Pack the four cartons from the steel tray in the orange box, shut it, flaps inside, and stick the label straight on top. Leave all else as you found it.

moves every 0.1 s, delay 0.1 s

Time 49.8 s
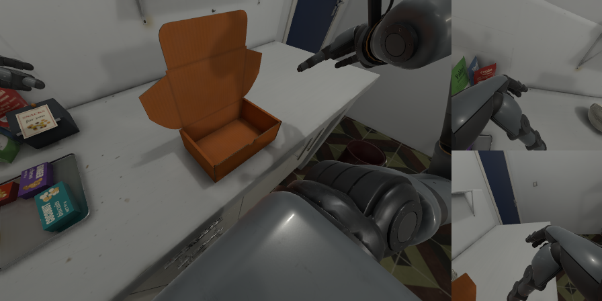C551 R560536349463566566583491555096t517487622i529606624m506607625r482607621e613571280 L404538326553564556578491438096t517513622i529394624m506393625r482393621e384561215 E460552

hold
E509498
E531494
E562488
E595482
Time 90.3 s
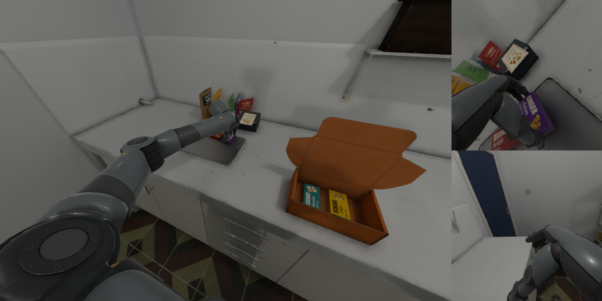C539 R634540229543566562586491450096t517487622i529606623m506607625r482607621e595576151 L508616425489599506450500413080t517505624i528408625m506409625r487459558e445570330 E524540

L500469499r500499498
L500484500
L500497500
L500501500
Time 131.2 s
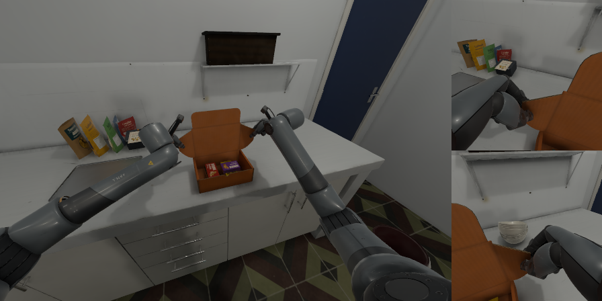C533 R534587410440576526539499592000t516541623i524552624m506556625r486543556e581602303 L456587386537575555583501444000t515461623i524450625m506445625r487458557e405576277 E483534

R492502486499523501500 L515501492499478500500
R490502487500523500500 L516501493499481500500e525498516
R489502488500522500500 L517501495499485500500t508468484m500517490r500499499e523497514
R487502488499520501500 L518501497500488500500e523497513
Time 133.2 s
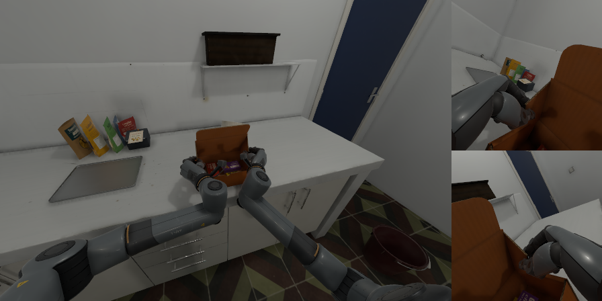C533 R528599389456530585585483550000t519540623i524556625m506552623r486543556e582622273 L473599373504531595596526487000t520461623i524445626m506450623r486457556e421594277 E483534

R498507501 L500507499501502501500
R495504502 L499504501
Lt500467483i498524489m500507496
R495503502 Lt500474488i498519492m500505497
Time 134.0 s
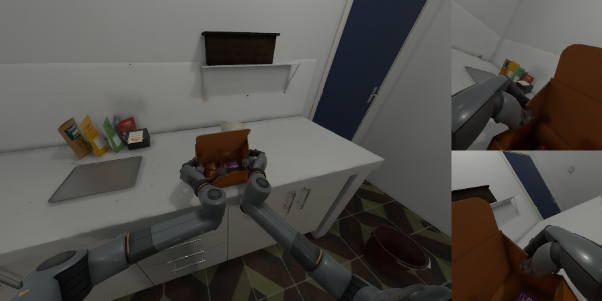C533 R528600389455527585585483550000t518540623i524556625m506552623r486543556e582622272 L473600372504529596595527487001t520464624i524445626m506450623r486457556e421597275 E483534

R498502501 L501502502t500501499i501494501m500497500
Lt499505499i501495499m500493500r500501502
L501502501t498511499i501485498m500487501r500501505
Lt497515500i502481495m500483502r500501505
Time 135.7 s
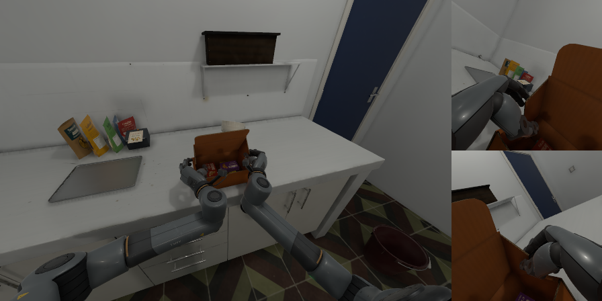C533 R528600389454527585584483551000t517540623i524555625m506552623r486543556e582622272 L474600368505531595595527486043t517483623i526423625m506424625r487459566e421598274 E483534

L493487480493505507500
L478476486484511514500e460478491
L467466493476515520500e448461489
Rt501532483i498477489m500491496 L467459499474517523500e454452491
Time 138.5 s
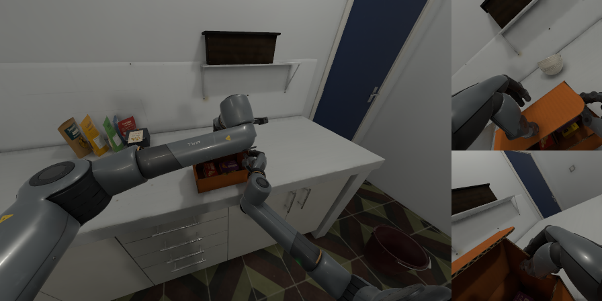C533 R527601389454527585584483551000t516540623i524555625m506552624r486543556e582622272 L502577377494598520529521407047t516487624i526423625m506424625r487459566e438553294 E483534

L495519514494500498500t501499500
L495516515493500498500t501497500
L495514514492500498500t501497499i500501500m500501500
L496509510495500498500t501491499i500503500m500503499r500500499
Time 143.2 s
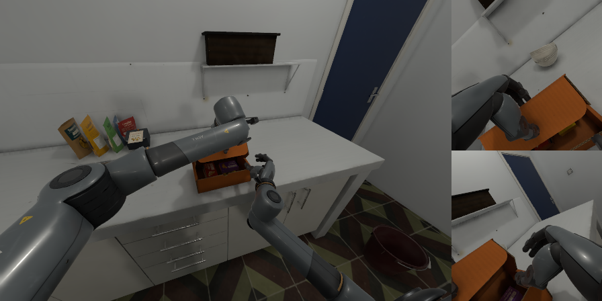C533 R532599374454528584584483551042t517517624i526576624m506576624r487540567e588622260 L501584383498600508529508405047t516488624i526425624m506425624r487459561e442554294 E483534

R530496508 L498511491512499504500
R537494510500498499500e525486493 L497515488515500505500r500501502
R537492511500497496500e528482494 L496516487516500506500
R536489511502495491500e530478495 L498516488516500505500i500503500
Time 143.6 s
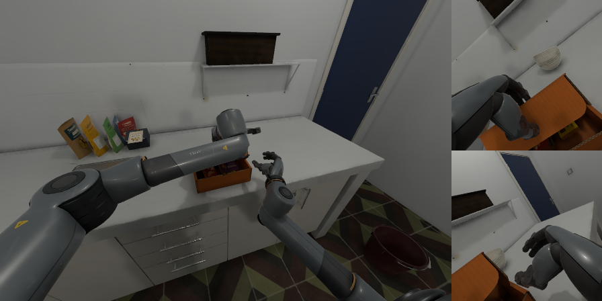C533 R544597378453528583583481553042t517517624i526576624m506576624r487540567e597617257 L500588380493597525528526408046t516487624i526424625m506425624r487459562e434559293 E483534

R535487511503493486500e532473494 L500517489516500505500
R534483510504491481500e535467495 L500519491515499505500t499496499
R532480510505489477500e535461496 L501520492515499505500i500503499
R530479510506487474500e531460496 L501520492515500505500
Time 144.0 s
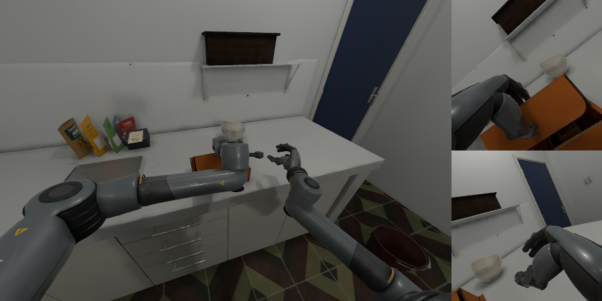C533 R560590382451536579569461561042t517517624i526576624m506576624r487540567e612602255 L501594375486588546526548416045t516486623i526425625m506425624r487460563e431564292 E483534

R528479510506487474500e524463497 L500520493514500505500m500503500
R518486506504491482500e514476499 L499514496510500503500
R507494502e505491500 L499507499
hold
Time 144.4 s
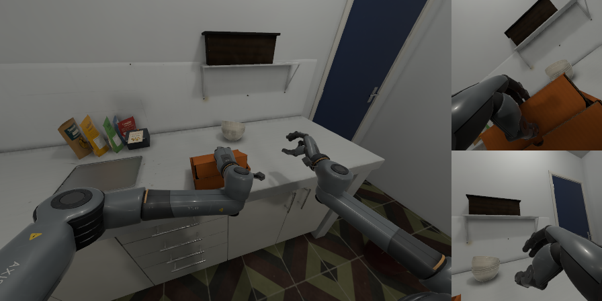C533 R570583385451546574543439566042t517517624i526576624m506576624r487540567e619591254 L501600373482578560523563426045t516486623i526425624m506425625r487460563e431568291 E483534

hold
R499501501500500500500 L496500501490500498500i500502500m500502499
L494498501480500495500t500498500i500501500m500501500e494492500
L493497500477500493500t500501500i500499500m500499500e494491500
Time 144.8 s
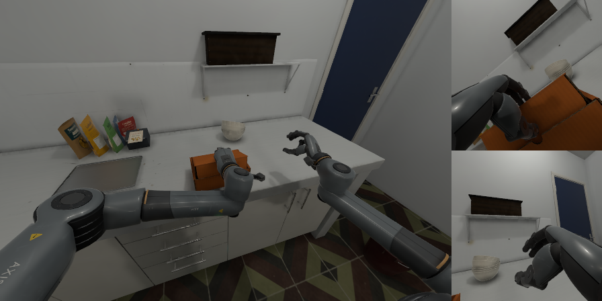C533 R570583385451546574543439566042t517517624i526576624m506576624r487540567e619591254 L501600373484583553524555420043t516485623i526426624m506425624r487460563e430566291 E483534

L494499499477500493500t500503500i500498500m500499500e495494499
L497502498478501493500t500502500e500496501
L500504498480501494500
L501508498485500495500t500499500
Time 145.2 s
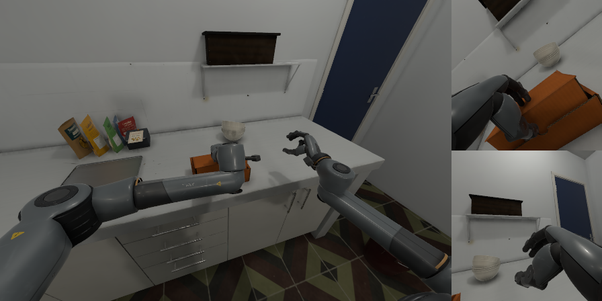C533 R570583385451546574543439566042t517517624i526576624m506576624r487540567e619592254 L499600371493597523527524407047t516486623i526424624m506422625r487460563e430564292 E483534

L501511497491499497500
L501513497495500499500m500503500
L501513498m500504500
L501513499
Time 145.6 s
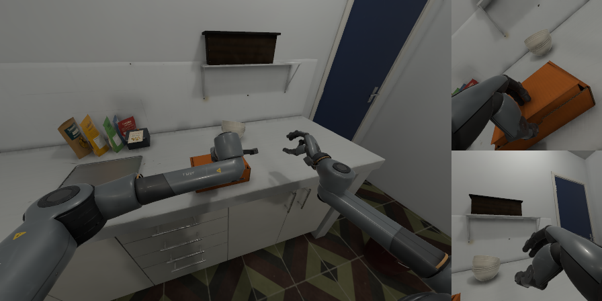C533 R570583385451546574543439566042t517517624i526576624m506576624r487540567e619591254 L500604370496599510528511405046t516486623i526424624m506422625r487460563e431566292 E483534

L500511499
L500506499m500503500
hold
L500501500
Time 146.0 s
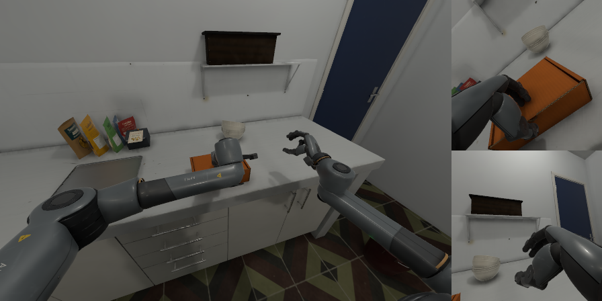C533 R570583385451546574543439566042t517517624i526576624m506576624r487540567e619591254 L500608370497599510528511405045t516485623i526424624m506424625r487460563e431567291 E483534

hold
L500499500
L499488500
L496476500500502500500m500501500
L484472499502508501500t501500500i500499500m500496500r500500502e478486496
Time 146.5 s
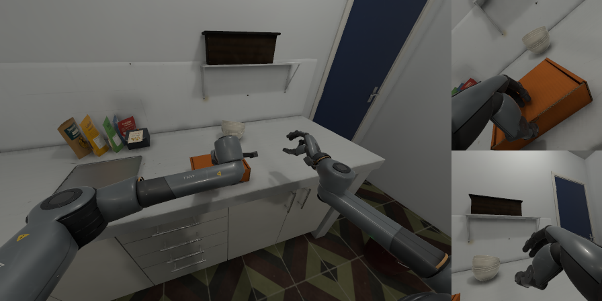C534 R570583385451546574543439566042t517517624i526576624m506576624r487540567e619591254 L499603370497599510527511404044t516485623i526424624m506426625r487460563e430565291 E483534

L471475498504516503500i500498500r500500503
L461477498506521504500
L456479498506524505500r500500502
L455479498506525505500
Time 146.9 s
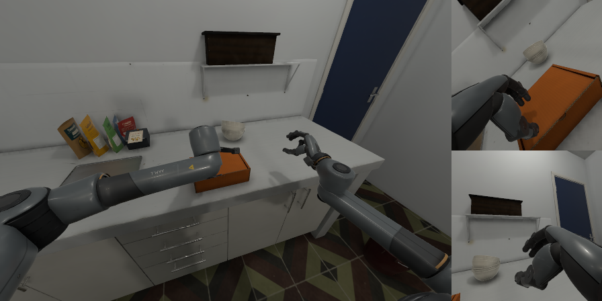C534 R570583385451546574543439566042t517517624i526576624m506576624r487540567e620592254 L484593369495598519497519402047t517485623i526422624m506422625r487460566e411561284 E483534

L459480498506523504500e455489468
L474488498504514503500e474491480
Lt500500501
hold
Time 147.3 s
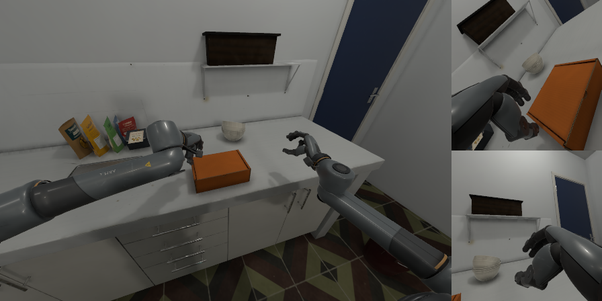C533 R570583385451546574543439566042t517517624i526576624m506576624r487540567e620592255 L473588369496596527475525406047t517485623i526422624m506422625r487460566e399559275 E483534

hold
L500500500
hold
hold
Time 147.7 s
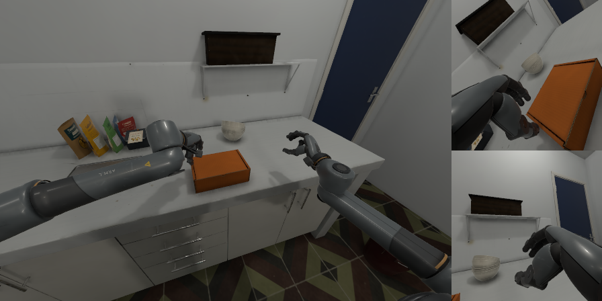C533 R570584385451546574543439566042t517517624i526576624m506576624r487540567e619592254 L473588369495596526475524406047t517485624i526422624m506422625r487460566e399559275 E483534

L499500500
hold
hold
hold
B501500501
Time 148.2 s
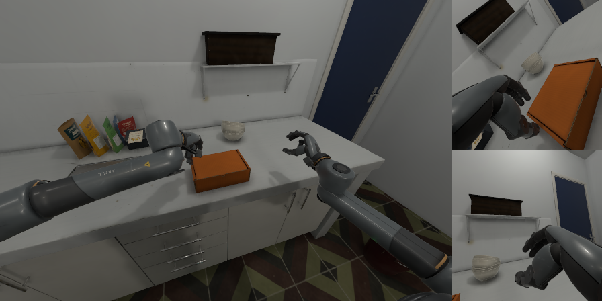C534 R570584385451546574543439566042t517517624i526576624m506576624r487540567e619592254 L473588369495596526475524406047t517485624i526422624m506422625r487460566e399559275 E483534

B508500504
B521500509
B535501516
B546501523
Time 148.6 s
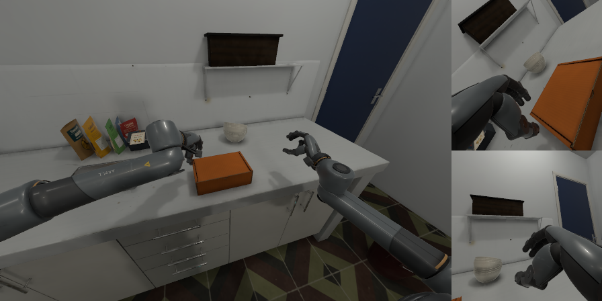C533 R570583385451545574543439566042t517517624i526576624m506576624r487540567e618592256 L472587369495596527475525406047t517485624i526422624m506422625r487460566e398559277 E483534

B554501526
B559501526
B559502527
B554501525
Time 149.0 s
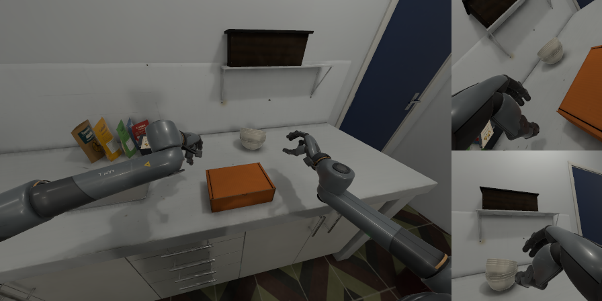C534 R570584385451546574543439566042t517517624i526576624m506576624r487540567e619592254 L473588369495596526475524406047t517485624i526422624m506422625r487460566e399559275 E483534

L499500499 B546501520
B535501514
L502497496500500500500 B521500510
L502497496
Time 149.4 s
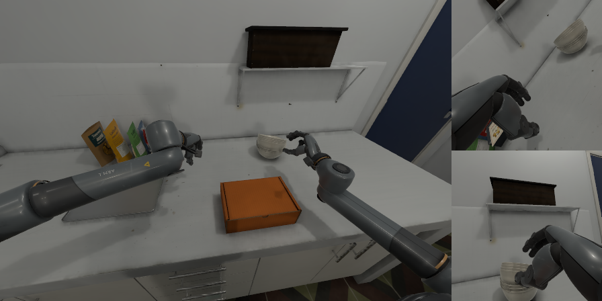C534 R570584385451546574543439567042t517517624i526576624m506576624r487540567e620592253 L473588368496597525475524406047t517485624i526422624m506422625r487460566e399558274 E483534

hold
hold
hold
hold
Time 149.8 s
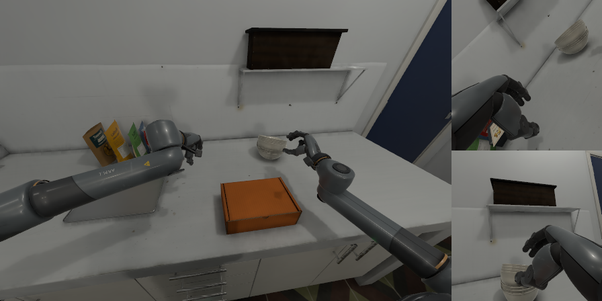C533 R570583385451546574543439566042t517517624i526576624m506576624r487540567e619592255 L473587369495596526475524406047t517485624i526422624m506422625r487460566e399559276 E483534

hold
hold
R501499498
hold
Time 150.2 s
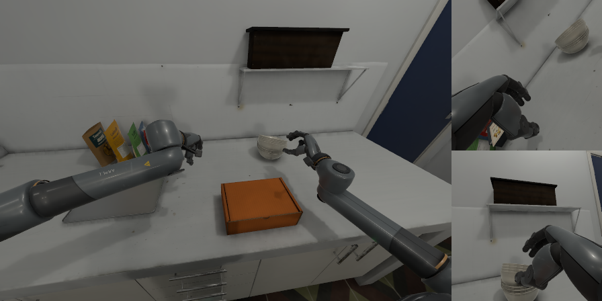C533 R570584385451546574543439566042t517517624i526576624m506576624r487540567e619592254 L473588369496597526475524406047t517485624i526422624m506422625r487460566e399559275 E483534

hold
L480502507508496499500t500496500i500503501m500504500
L460504513517492498500t500494500i500504501m500505500
L451506515520490497500i500504500m500505500
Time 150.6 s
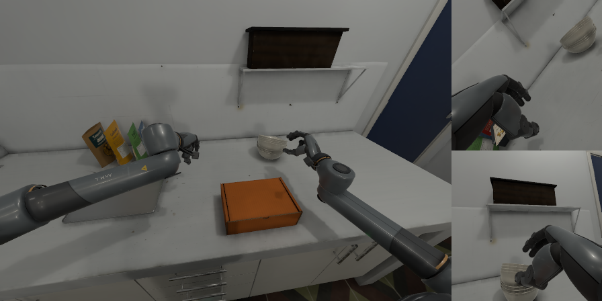C534 R570584385451546574543439566042t517517624i526576624m506576624r487540567e619592254 L464588372495593537481535408042t517483624i526424625m506425625r487460566e394563271 E483534

L451505516520490496500t500496499m500502499
L452505517521490497500t501488498i499506499m500506499r500500498
L454506517521490497500t500497499i500502500m500502500r500501500
L454506516521490497500t501492498i500505499m500505499r500500498e498532481
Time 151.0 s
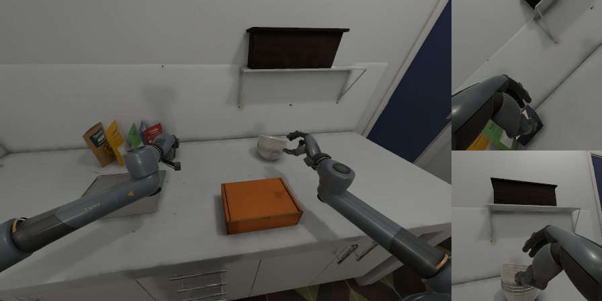C534 R570584385451546574543439566042t517517624i526576624m506576624r487540567e619592254 L445589380492578562496562421027t517473623i526429624m506430624r487460565e390576261 E483534

L453506516521490497500t500505501i500499501m500498501r500500501
L453506516521490497500
L456508515519491498500
L473506510512495499500i500499500r500500501
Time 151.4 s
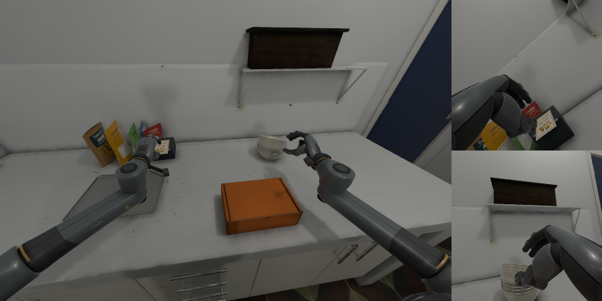C533 R570584385451546574543439566042t517517624i526576624m506576624r487540567e619592254 L425591387485558580509582443033t517478624i526428625m506429625r487460566e393590255 E483534

L490503503m500499500
hold
hold
L500500500
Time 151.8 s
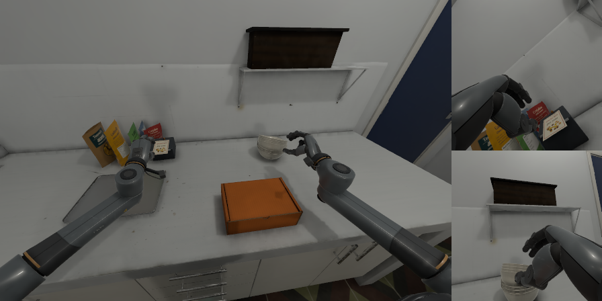C533 R570584385451546574543439566042t517517624i526576624m506576624r487540567e619592254 L422592388484554582510584447034t517478624i526428625m506428625r487460567e394592255 E483534

hold
L501500501
L501500501
hold
hold
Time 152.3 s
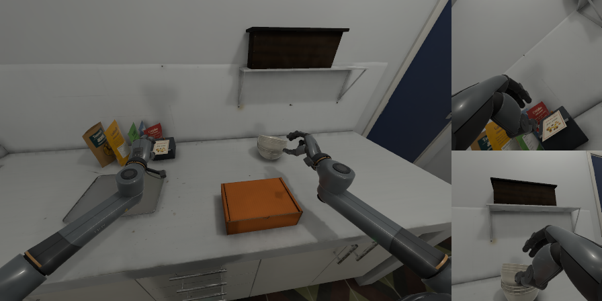C534 R570584385451546574543439566042t517517624i526576624m506576624r487540567e619592254 L423592389484554582510584446034t517478624i526428625m506428625r487460567e394592255 E483534

L499513507
L498526513e511508508
L498532516e513508510
L498530516e514507511
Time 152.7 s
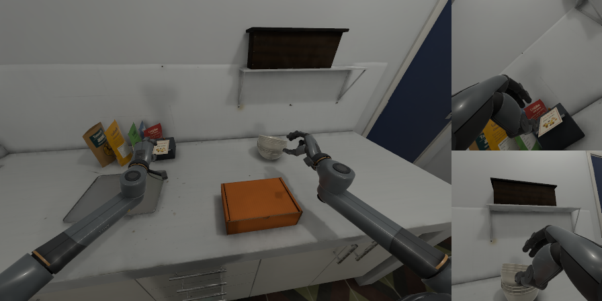C533 R570583385451546574543439566042t517517624i526576624m506576624r487540567e619592254 L422599392484554582510584446034t517478624i526428625m506428625r487460567e398595258 E483534

L498527515e515506512
L498522515e514503512
L498515516e512498514
L497508517
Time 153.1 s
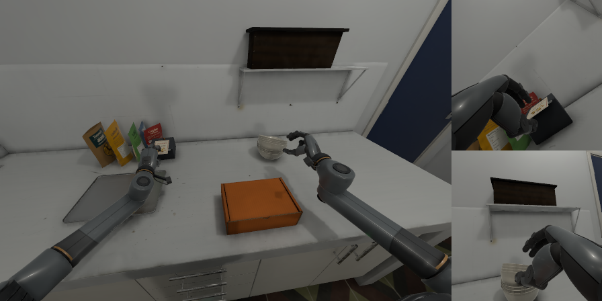C533 R570584385451546574543439566042t517517624i526576624m506576624r487540567e619592254 L421610399484554582510584447034t517478624i526428625m506428625r487460567e404596264 E483534

L496502518
L496500516
L498499510
hold
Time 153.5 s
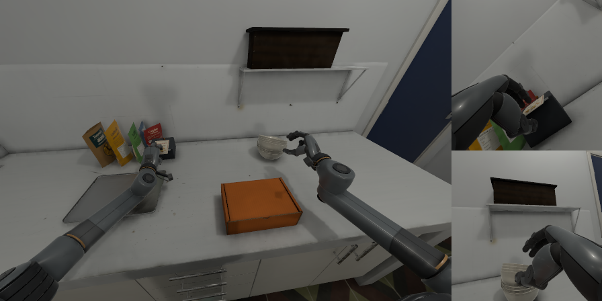C534 R570584385451546574543439566042t517517624i526576624m506576624r487540567e619592254 L420611406484555582510584446034t517478624i526428625m506428625r487460567e408593269 E483534

hold
hold
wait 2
Lt500495500i499506500m500506500
hold
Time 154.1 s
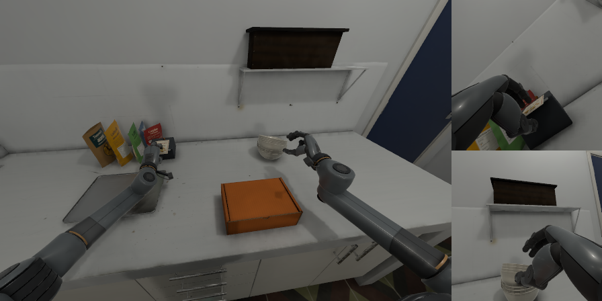C534 R570584385451546574543439566042t517517624i526576624m506576624r487540567e619592254 L420611407484555582510584446032t517478624i526429625m506429625r487460567e408593270 E483534

Lt500495500i499506500m500506500
Lt500495500i499507500m500506500
Li499506500m500506500
Lt500496500i499507500m500506500
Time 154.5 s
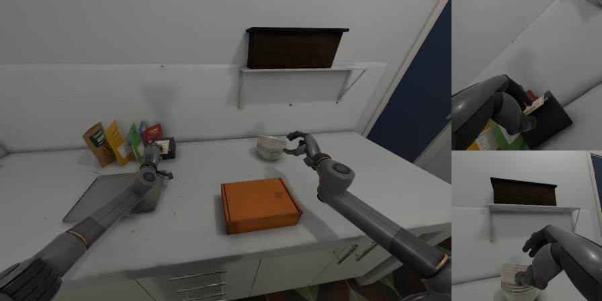C534 R570584385451546574543439566042t517517624i526576624m506576624r487540567e619592254 L420611407484555582510584446017t517471624i525438625m506437625r487460567e408593270 E483534

Lt500496500i499507500m500506500
Lt500495500i499507500m500506500
Lt500495500i499507500m500506500
Lt500495500i500505499m500506499
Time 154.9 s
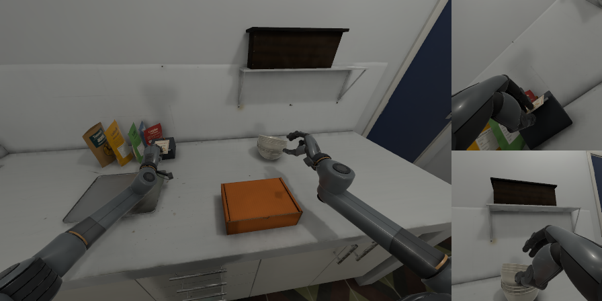C534 R570584385451546574543439566042t517517624i526576624m506576624r487540567e619592254 L420611407484555582510584446006t517467624i524445626m506444625r487460567e408593270 E483534

Lt500494500i500503499m500502500
Lt500496499i500504499m500502499
Lt500492497i500505498m500503498r500500499
Lt501492497i499506498m500504498r500500497
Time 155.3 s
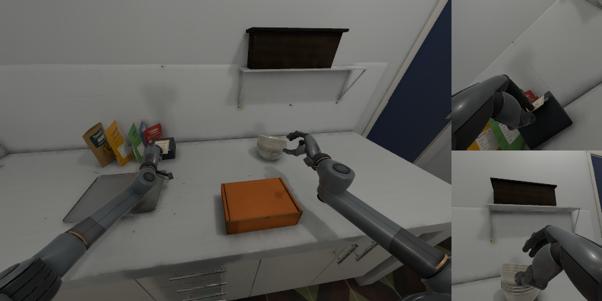C533 R570584385451546574543439566042t517517624i526576624m506576624r487540567e619592254 L420611407484554582510584446003t517466624i524448625m506445625r487460567e408593270 E483534

hold
Lr500500497
Lm500504498r500500497
Lt501491497r500500497
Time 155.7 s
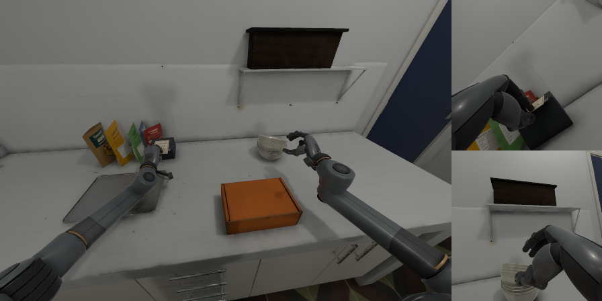C533 R570584385451546574543439566042t517517624i526576624m506576624r487540567e619592254 L420611407484554582510584447002t517466624i524448625m506446625r487460563e408593270 E483534

Lt501490497i500506498m500505498r500500497
L500496501t501489497
L500487501i499507498r500499498
L500478499
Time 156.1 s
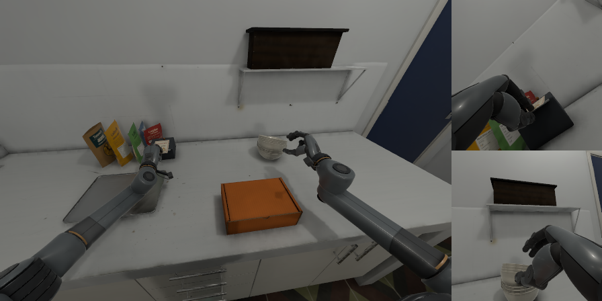C533 R570584385451546574543439566042t517517624i526576624m506576624r487540567e619592254 L420608407484554582510584447000t517463623i524448625m506448624r487460560e408593269 E483534

L501472496t501491497i499508497m500504498r500499498
L502465491
L502461487e484491492
L502459487m500504498r500499498e482486493
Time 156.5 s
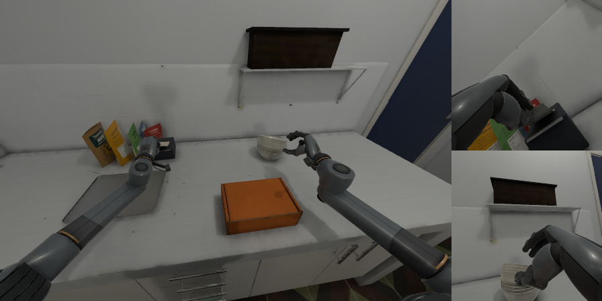C533 R570584385451546574543439566042t517517624i526576624m506576624r487540567e619592254 L420594403484555582510584446000t517462623i524450625m506448624r487459558e403591266 E483534

L502459488e484485495
L502469491e489489496
L501485496e495494499
hold
